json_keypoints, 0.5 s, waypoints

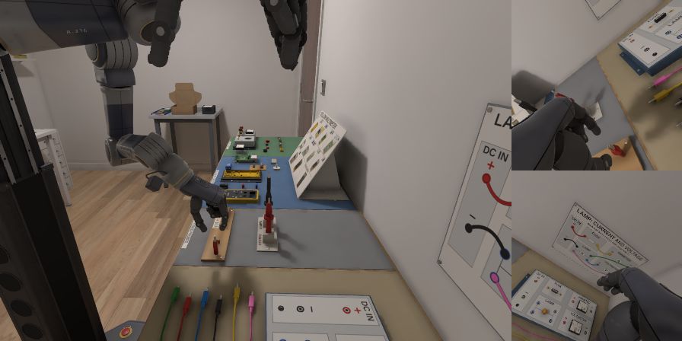R 488 -258 489, 0 0 -100, 100 0 0, 96, tips 15 -12 123, 21 106 124, 4 106 125, -13 107 122, -28 104 102. L 372 46 94, 7 1 -100, -99 -14 -8, 18, tips 15 -23 125, 15 -69 126, 6 -43 74, -10 -40 66, -21 -39 60. Base. Camera 548 -510 482, -11 92 -38, 99 12 0
{"right": {"points": [488.8, -258.2, 609.4, 430.5, -258.4, 489.5, 546.5, -258.3, 489.2], "thumb": [15.0, -12.0, 123.1], "index": [21.1, 105.6, 124.2], "middle": [4.0, 106.3, 125.3], "ring": [-12.5, 106.7, 121.6], "little": [-28.1, 104.4, 102.2]}, "left": {"points": [363.5, 44.9, 213.3, 353.8, 43.5, 92.2, 391.2, 48.8, 95.1], "thumb": [15.5, -23.1, 124.5], "index": [15.4, -68.6, 125.6], "middle": [5.9, -43.3, 73.8], "ring": [-9.8, -40.5, 65.9], "little": [-21.3, -39.1, 59.5]}, "base": [0.0, 0.0, 0.000]}

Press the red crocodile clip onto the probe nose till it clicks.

{"right": {"points": [488.4, -257.7, 609.6, 430.1, -258.0, 489.8, 546.1, -258.0, 489.4]}, "left": {"points": [364.6, 45.9, 195.3, 360.8, 45.3, 74.7, 385.4, 48.8, 76.4], "thumb": [15.5, -34.5, 121.8], "index": [16.4, -58.8, 122.8], "middle": [6.2, -43.3, 72.5], "ring": [-9.9, -40.7, 65.3], "little": [-21.3, -39.1, 58.5]}, "base": [0.2, 0.1, 0.000]}
